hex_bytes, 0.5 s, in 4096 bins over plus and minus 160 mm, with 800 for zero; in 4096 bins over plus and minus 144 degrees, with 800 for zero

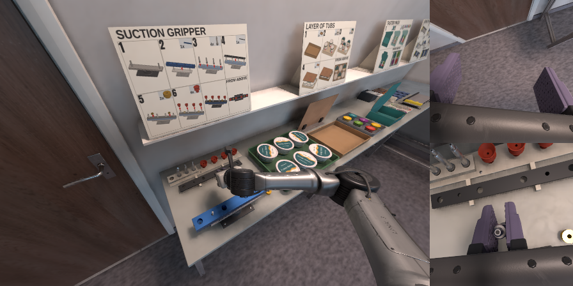R 31 504 369, -31 67 67, 91 0 42, 13. L -471 269 -147, -21 79 58, 97 22 6, 94. Base. Head -24 42. Camera 639, 0 67 75, 100 0 0

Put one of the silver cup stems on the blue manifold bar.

65BD6B5BB7B37FF842FFF800800800800800800000800800800800800
